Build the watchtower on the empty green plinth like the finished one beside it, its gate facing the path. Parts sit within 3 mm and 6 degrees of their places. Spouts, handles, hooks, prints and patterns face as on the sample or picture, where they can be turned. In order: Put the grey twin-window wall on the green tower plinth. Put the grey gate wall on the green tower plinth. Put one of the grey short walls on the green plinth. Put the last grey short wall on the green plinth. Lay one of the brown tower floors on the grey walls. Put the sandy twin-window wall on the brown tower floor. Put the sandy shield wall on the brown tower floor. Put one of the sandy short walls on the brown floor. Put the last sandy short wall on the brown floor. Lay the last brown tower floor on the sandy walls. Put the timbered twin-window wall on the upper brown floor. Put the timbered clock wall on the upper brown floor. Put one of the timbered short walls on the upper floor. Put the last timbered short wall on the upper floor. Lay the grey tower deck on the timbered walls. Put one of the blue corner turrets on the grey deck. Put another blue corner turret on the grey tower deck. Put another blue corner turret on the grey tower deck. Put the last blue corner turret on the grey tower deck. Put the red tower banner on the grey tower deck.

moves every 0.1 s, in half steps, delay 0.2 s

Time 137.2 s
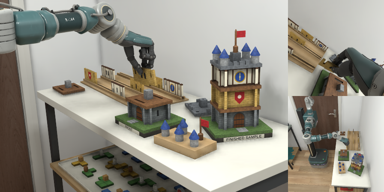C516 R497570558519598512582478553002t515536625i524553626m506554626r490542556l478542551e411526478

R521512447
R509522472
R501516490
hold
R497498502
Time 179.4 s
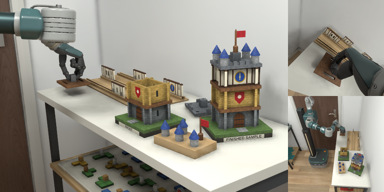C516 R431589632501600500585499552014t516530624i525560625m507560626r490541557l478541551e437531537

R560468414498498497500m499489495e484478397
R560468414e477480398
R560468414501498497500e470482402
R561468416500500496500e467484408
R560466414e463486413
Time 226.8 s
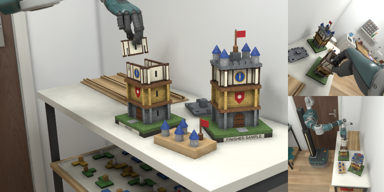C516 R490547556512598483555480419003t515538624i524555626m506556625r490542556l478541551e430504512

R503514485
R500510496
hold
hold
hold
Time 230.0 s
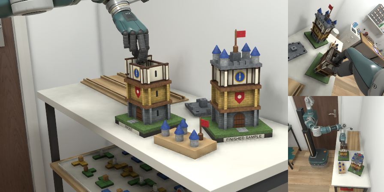C516 R492560551503600497552495415003t515538624i523555626m506556625r490543556l478541551e429509507

R499510498
R499506498
hold
hold
Rt501506498i499496498m500497498
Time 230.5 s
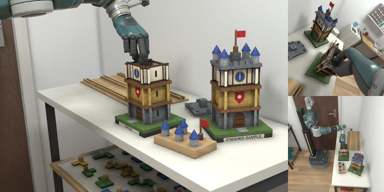C516 R492563551503600497552495415003t515538624i523555626m506556625r490543556l478541551e429510506

R497498502t500501500i500499500m500499500
Rt500499500i500501500m500501500
Rt500499500i500502500m500502500
R497498499t500498500i500502500m500502500
R497494499t500498500i500503500m500503500
R497478499t500493500i500508500m500507500r500499502l500499501
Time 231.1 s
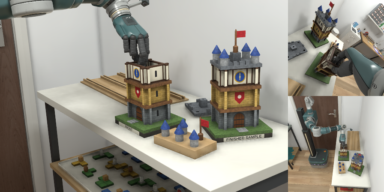C516 R492563551503600496552495415006t515536625i523557626m506558625r490543556l478541551e429510506

R497460502t500489500i500513500m500512500r500497504l500499503
R494452510t500486500i500514500m500514500r500497505l501498506
R490456524500498500500m500509500r500499506l500500504
R484474550500492500500r500500504l500500502
R476496573500486500500m500501500r500501503l500500502e513488539
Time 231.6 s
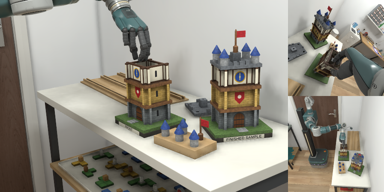C516 R492555552503600497552495415033t514523625i523571626m506571625r490540561l478540555e429507508

R474518585499476498500i500501499r500500502e513494539
R474526585499466498500r500500502e511500533
R475532583500460500500l500500502e511504533
R480532582500460500500e510508531
R484534582500460500500l501500501e512510537
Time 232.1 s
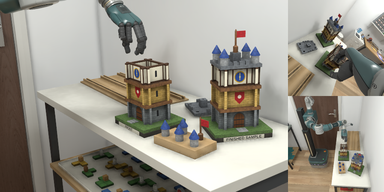C516 R487557571504600497568494427039t514519625i523574625m506573625r490540565l478540558e432505517

R491532583500460500500
R496532583500460500500l501499501
R500532582502460499500
R506534581502460499500
R513532580502462499500
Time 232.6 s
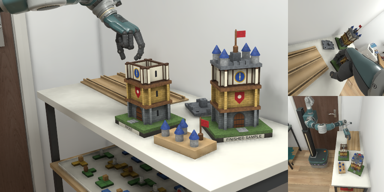C516 R485566592505600498589494455039t514519625i523574625m506573625r490540566l479539560e435508527

R522532580500462500500e507514549
R525532578500460500500
R529532577502460499500
R532532574502462499500
R535530575502464499500
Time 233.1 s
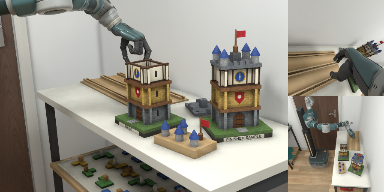C516 R490575613505600499599495489039t514519625i523574625m506573625r490540566l479539560e436513539

R533528571502468499500
R525524557502480499500e497522557
R517516539502490499500
R509506520
R501500506
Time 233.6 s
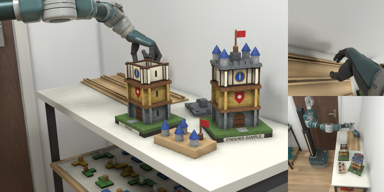C516 R498583630505600501599495515039t514519625i523574625m506573625r490540566l479539560e436519552

hold
hold
hold
hold
B500496500
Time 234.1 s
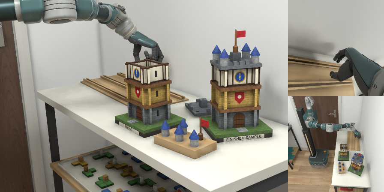C516 R499583632505600502599495516039t514519625i523574625m506573625r490540566l479539560e436519553

B500489500
B500479500
B500471500
B500463500
B499457500
B499452500
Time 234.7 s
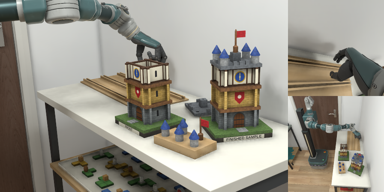C516 R504583624505600502599495515039t514519625i523574625m506573625r490540566l479539560e442519543

B499448500
B500445500
B500444500
B500444500
B499445500
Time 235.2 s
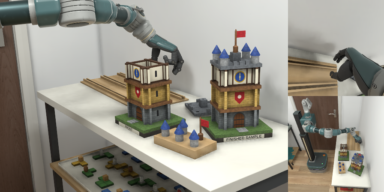C516 R518583602505600502599495515039t514519625i523574625m506573625r490540566l479539560e457519521

B499447500
B500451500
B500456500
B500462500
B500469500
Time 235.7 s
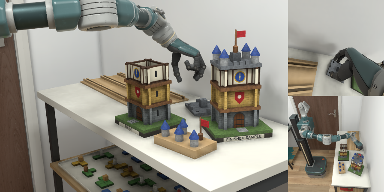C516 R533583579505600502599495515039t514519625i523574625m506573625r490540566l479539560e471519499

B500476500
B500485500
B500493501
hold
hold
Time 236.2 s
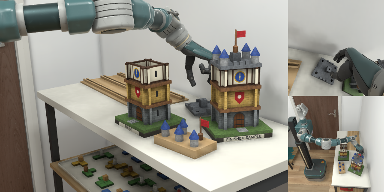C516 R541583569505600502599495515039t514519625i523574625m506573625r490540566l479539560e477519490

hold
hold
hold
hold
hold
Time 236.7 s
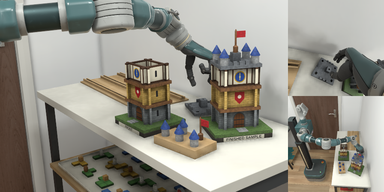C516 R540583569505600502599495516039t514519625i523574625m506573625r490540566l479539560e477519490

R497494499498500501500
R497494499495500503500
R499504503486500508500
R500518504477498513500
R499528507471498518500
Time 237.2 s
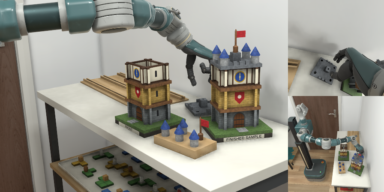C516 R541583569502600497599498516039t514519625i523574625m506573625r490540566l479539560e477519493

R498528505471498518500
R497526502479498512500
R496524497490500506500
R496514497497500502500
hold
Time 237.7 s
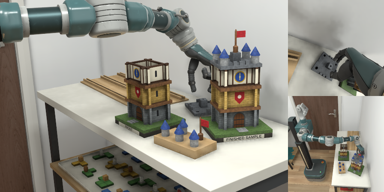C516 R541590569490597478598514516039t514519625i523574625m506573625r490540566l479539560e473525508

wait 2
R497498499
R497500499t501504500i500498500m500497500
R497510499499500498500t501506500i500496500m500495500
R498520501t500506500m500495500
R498528501t500506500i500496500m500495500
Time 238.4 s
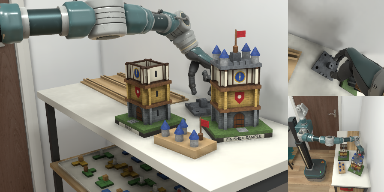C516 R541591569490597477598514516034t515522625i523572625m506571625r490540566l479539560e472526509

R497528499t500505500i500496500m500495500
R496524497t500505500i500496500m500495500
R497514499t500505500i500496500m500495500
Rt500502500i500496501m500495500
R496502500t500500499i500496500m500500499
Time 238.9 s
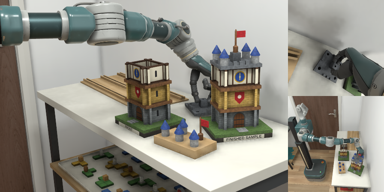C516 R541598569490597477598513516021t515529625i523566625m506564626r490540566l479539560e471530511

Ri500495500m500501499
Rt500503499i500498499m500498499
Rt501513497i499495498m500493498r500500499l500501499
Rt502523494i499491497m500489497r500500497l500500497
Rt503528490i498488496m499487495l501500497
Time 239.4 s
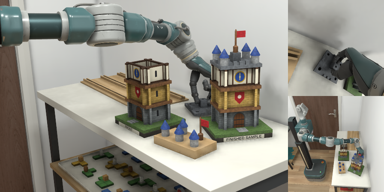C516 R541598569491597477598513516019t515529624i524563625m506563625r490540566l479539560e471530511

Rr500500497l501500497
R497490499i498488496r500500497l501501497
R497476499
R497452499i499487496r500500497l500500498
R495426498m500487494r500500497l500500498
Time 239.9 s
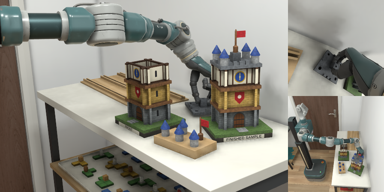C516 R541597569490597477598513516016t515531624i523563625m505562625r490540561l479540555e471530511

R492402498
R488392495r500501498l500501498e504436491
R485388494498498501500
R482386492497494499500
R473388488498488497500r499501499l500501499
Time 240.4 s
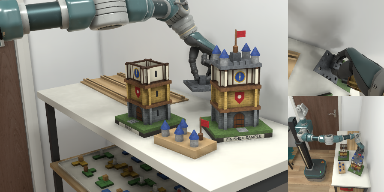C516 R540574568491597477598513516016t515531624i524563625m506562625r491541558l479540552e473515506

R463394479497482495500
R449408471498478497500
R434430464498478497500r500501499e505454419
R421456457498478497500e504466408
R410476449497478495500e502478405
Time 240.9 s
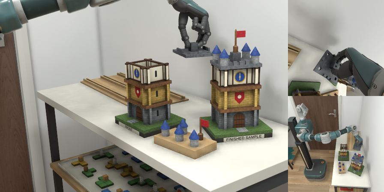C516 R530549562498597474595510531016t515531624i524563625m506562625r490542557l478541551e475501490

R403490444497476495500e498488402
R399494442500476496500e494492407
R405498445500480496500e491496418
R414502452499484498500e491500434
R434512464497490499500
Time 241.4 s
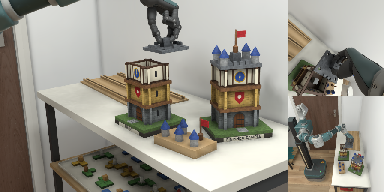C516 R507546548509596475587505549016t515531624i524563625m506562625r490542556l478541551e474497465

R459522479498496501500
R481524490t503525491m499486493
hold
R496502500
hold
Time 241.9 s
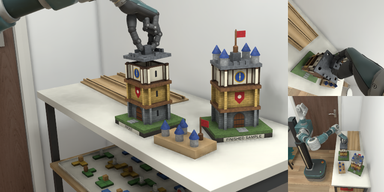C516 R497550543510596474585506553016t515531624i524563625m506562625r490542556l478541551e473498459

hold
hold
hold
R497498502
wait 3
R497500502501498497500
R497504502504494495500
R496508500506494494500
R496506500
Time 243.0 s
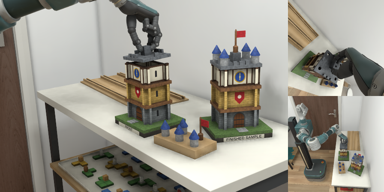C516 R497550543511596475584505554016t515531624i524563625m506562625r490542556l478541551e473499458

R494504501502498499500
R490502503
R492502502500500504500
R498502501501500511500
R504506500501500513500
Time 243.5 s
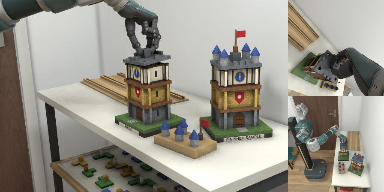C516 R496552543513597477583502556016t515531624i524563625m506562625r490542556l478541551e473500457

R506506499500500512500
R504504500500500509500
R502500499
hold
hold
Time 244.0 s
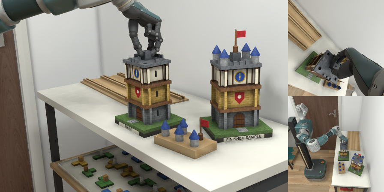C516 R498553543503597478582510556016t515531624i524563625m506562625r490542556l478541551e473501457

Rt501525491m500486493
Rt501514496i498493498m500492497
Rt500501500i500499500m500499500
Rt500499500i500501500m499501500
Rt500499500i501502500m499502500
Rt500499500i500502500
Rt500498500i500503500m500502500
Rt500494500i500505500m500506500r500498502l500499502
Rm501505500r500498506l500499503
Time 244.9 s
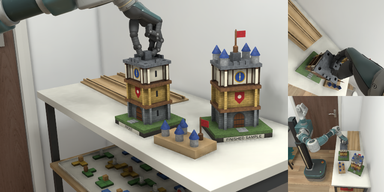C516 R498553543504597478582510556022t515528625i524565626m505564625r490542556l478541551e473501457

R498490501t500497500i500503500m501504500
R498476501l501499505
R499462498r500500502
R503460489r500500502l500499504
R511472475r500500502e491494475
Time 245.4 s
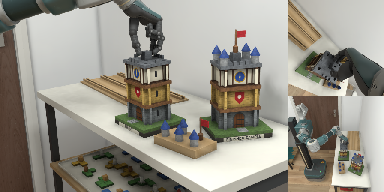C516 R498550543504597478582510556032t515523625i524570626m506570626r490540562l479540556e473500456

R524494457502498499500r500500502e487508452
R535518439507496501500r500500502l501500501e485528435
R541538426510496501500r500500502e479542418
R545548420513494502500
R546552422513494502500
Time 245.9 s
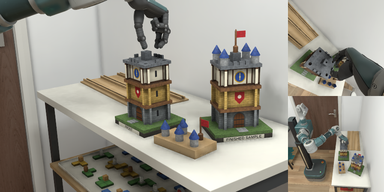C516 R504549533504598481581508558032t515523625i524570626m506570626r490540565l479539559e470504443

R543558426515494503500
R538566433515494503500
R531578441513494502500
R525586454513494502500
R518590467511494503500
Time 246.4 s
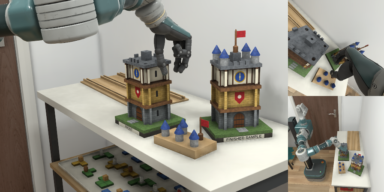C516 R515564514502600494578503563032t515523625i524570626m506570626r490540566l479539559e461516425

R512586480
R504574491
R499556498502500499500e502506503
R497532499e501500502
R497512499
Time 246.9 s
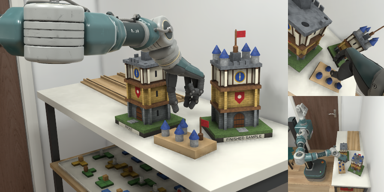C516 R519586508500600499575501566032t515523625i524570626m506570626r490540566l479539559e459521423

hold
R497498502
hold
R496504500t500507500i499494500m500495500
R496516500
R497528499t500507500i500494500m500494500
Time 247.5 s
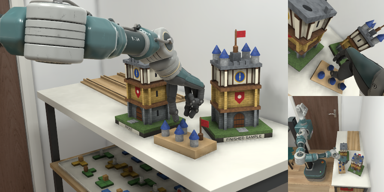C516 R519589508500600500575500566030t515524625i524569626m506569626r490540566l479539559e460521423

R497532499t500506500i500494500m500494500
R497530499t500506500i500494500m500494500
R496524500t500503500i500494500m500494500
R496520500t500505498i500498499m500499499
Rt501509497i499497498m500497498r500500499l500500499
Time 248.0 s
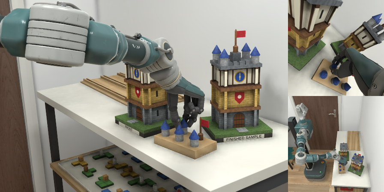C516 R519594508501600501575499566016t515530626i524560626m506561626r490540566l479539559e460523424

R495520498t501511497r500500497l500500497
hold
Rr500500497
Rm500497500r500500497l500501498
hold
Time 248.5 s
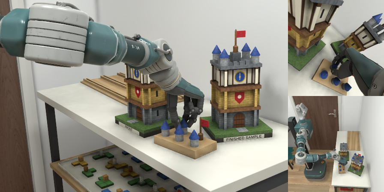C516 R519595508501600501576499566016t515530625i524560625m506562624r490540563l479539557e460523424

R496510497
R496496497r500501498l500500499
R496474500
R497442502
R494412506m500495498
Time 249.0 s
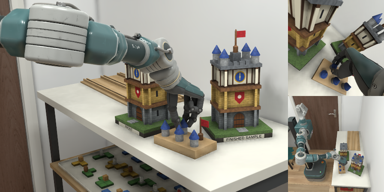C516 R519593508500600500575500566012t515533624i523560625m506562626r490541560l478540555e460523423

R492396507
R490392515
R488392520t500506498e506474510
R485396531e512470518
R479400541500502500500e516468525
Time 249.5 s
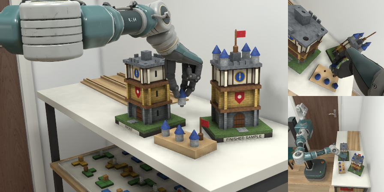C516 R518569510500600500576500565012t515534624i523560625m507562626r490541559l478540554e459518422

R473414554e522466536
R467428571500502500500
R462442583500502500500
R457452591
R456458593500502500500
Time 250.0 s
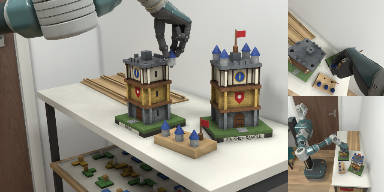C516 R511548526500600500577500564012t515534624i523560625m507562626r490541559l478540554e465509432

R456462593e526458575
R458470590500502500500
R461488581
R468516566500502500500
R476544548
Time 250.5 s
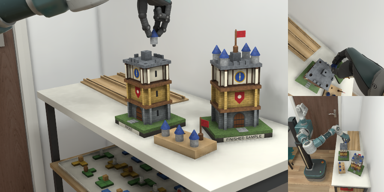C516 R502540547500600500578500563012t515534624i523560625m507562626r490541559l478540554e470501448

R483556528
R491550512
R495532503
R497514502
hold
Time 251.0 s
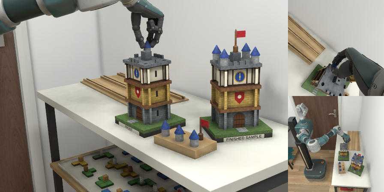C516 R498550556500600500578500563012t515534624i523560625m506562625r490541559l478540554e474503457

hold
hold
R499496498503500501500
R498488497505500502500
R498484497507500501500e495496487
R496482497506500499500
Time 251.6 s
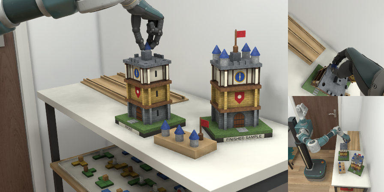C516 R498550556499600502578499563012t515533624i523559625m506561625r490541559l478540554e474504456

R496486500
Rt499507498i500499500
hold
hold
hold
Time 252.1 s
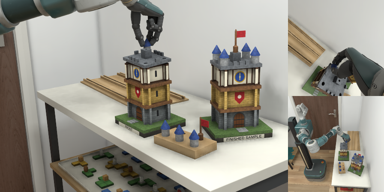C516 R498548556500600505578497562012t515534624i523559625m506562625r490541559l478540554e473503455

R497500499
R496502497498500501500t500506499m499494498
R496502497
R496502497498500501500
R497504499498500501500
R498504501497500502500
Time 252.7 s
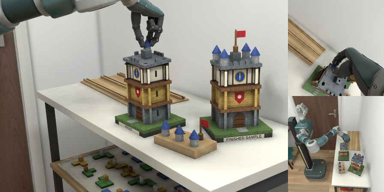C516 R498548555499600504578498563011t515534624i523559625m506561626r490541559l478540554e473503455

R499504503497500502500
R497504504497500502500
R497506502
R497504502497500502500
R498504501
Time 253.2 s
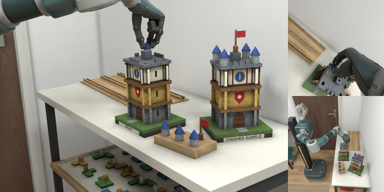C516 R498550555497600501578501562011t515534625i523559625m506561626r490541559l478540554e474503456

R497504502
R498504501t499507498i500498500m500494497
hold
hold
hold
